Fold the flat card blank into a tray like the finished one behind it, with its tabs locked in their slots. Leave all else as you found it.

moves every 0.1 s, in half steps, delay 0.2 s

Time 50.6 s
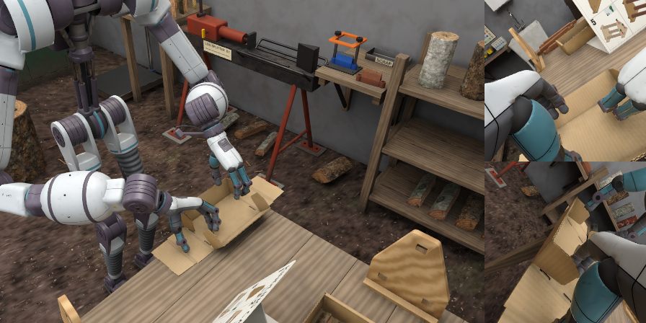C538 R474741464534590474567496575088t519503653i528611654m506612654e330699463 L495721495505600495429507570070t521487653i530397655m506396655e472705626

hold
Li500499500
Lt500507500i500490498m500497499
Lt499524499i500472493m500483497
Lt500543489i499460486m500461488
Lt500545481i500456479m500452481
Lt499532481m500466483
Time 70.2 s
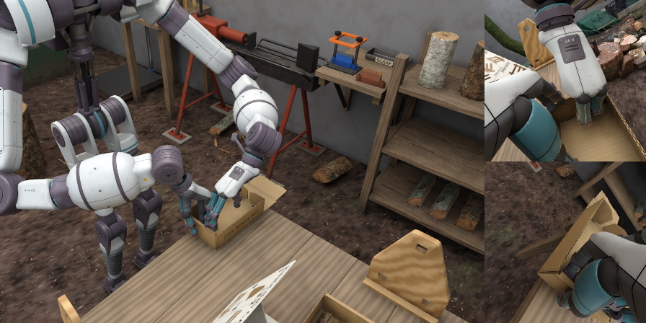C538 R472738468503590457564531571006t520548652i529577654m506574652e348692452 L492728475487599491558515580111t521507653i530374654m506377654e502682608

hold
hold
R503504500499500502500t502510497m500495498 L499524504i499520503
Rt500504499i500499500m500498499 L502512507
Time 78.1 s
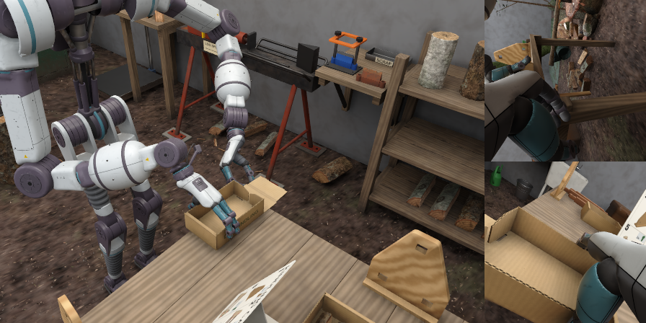C538 R483740478510599492573487433119t522462636i530657634m505652638e347718504 L509755540558561447568500573034t521469653i530415654m506415655e485664685

L503498497
hold
Rt500503501i500491505
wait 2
L513500487
L525498476
L533492465
L533482465
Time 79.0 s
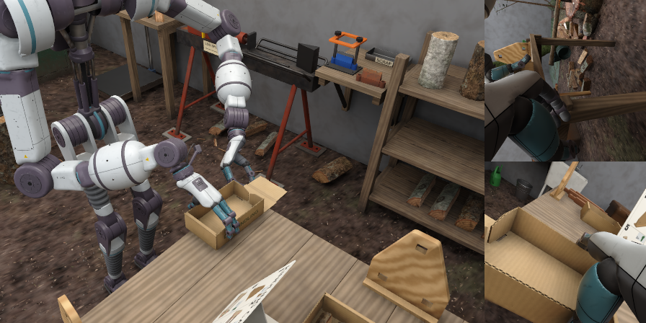C538 R483740478509599491573487433119t521461634i530656635m505652638e347718504 L512754538558561446568500573034t521469653i530415654m506415655e487665683

L524462473500500503500
L513440484501500506500
L503430487500500510500m499500500
L500428482498500512500e513476506
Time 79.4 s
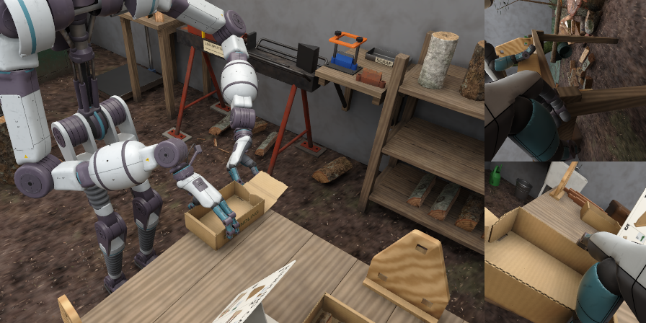C538 R484740478509599491572487432119t522461634i529656634m505652638e347718504 L516748533557562447568500573034t521469653i530415654m507415655e492662680

L501432470499498514500e517484495
Rt498503502i502492505 L500438462499500517500e524486483
L510440456498500519500m499499500e536478475
L519444454496500520500m499498500e538478469
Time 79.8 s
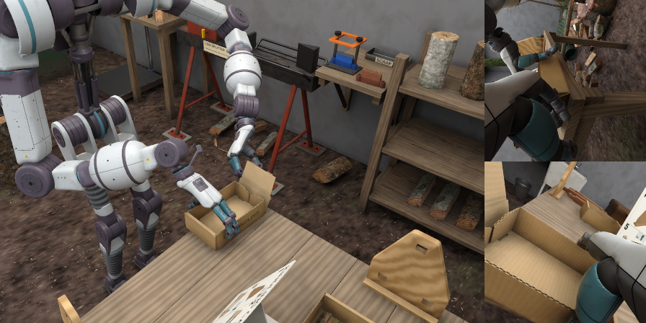C538 R484740478509599492572488432119t522461635i529656634m505652638e347718504 L516734528551567446568507573034t521469653i530415654m506416655e496658679

L521450452497502526500e535486467
L516452451497504529500
L506458448498506532500
L496464445498506532500
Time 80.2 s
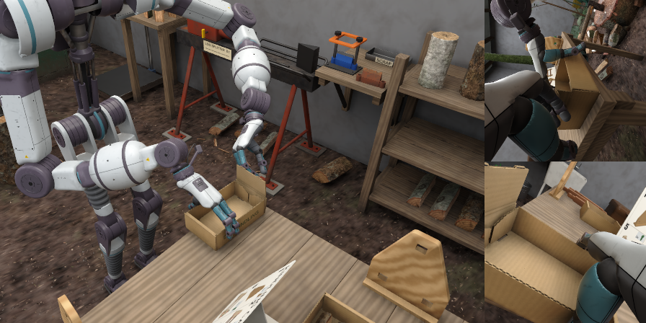C538 R484740478509599492572487432119t521461635i529656634m505652638e347718504 L519724518539573444567520572034t521469653i530415654m505414655e503655673

L486478445500504526500
L479492450502504520500
L476506457506504512500m501500500
L473516463506504508500
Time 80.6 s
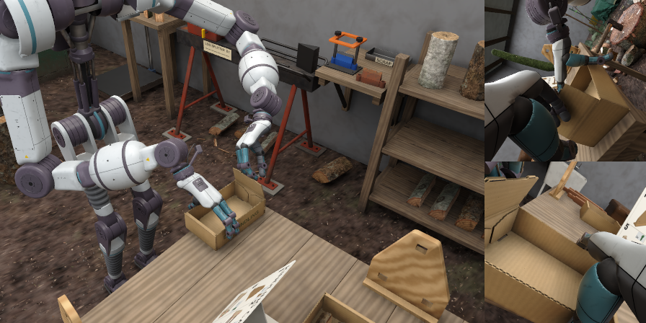C538 R484740478509599492572487432119t521461635i530656634m505652638e347718504 L516719507523579443564532570034t521469653i530416654m505414655e505661664

L477524465513504503500
L478532470522504502500i501494502m500501500e523498449
L488538477530504498500i501494502e530490444
L493538484535504495500i501495501
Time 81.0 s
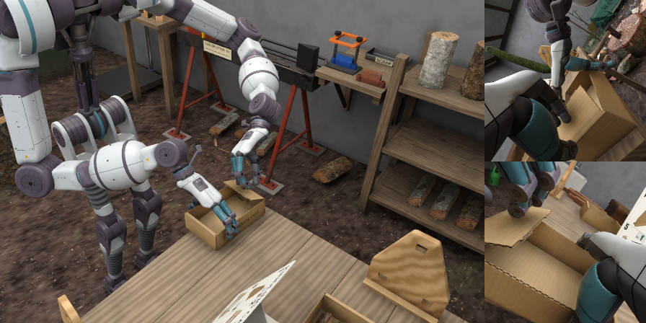C538 R483740478509599492572487432119t521461635i530656634m505652638e347718504 L511723501518585450565528570033t521469653i529417654m506414655e508663654

L499538492540502492500i500496500
L502530494540500489500
L501526498537500486500i500499500
L499522502534500484500i500501500
